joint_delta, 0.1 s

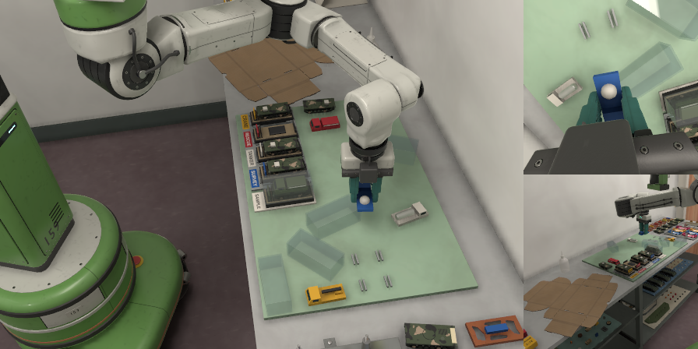R joints -59 81 96 103 -80 -86 34, 764 41 103, 0 0 -100, -98 -19 0, 31. Torso joints 314. Base. Camera 802 -723 935, -22 67 -71, 97 23 -8

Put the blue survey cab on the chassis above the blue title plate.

R435496506568510492302492 B500500500
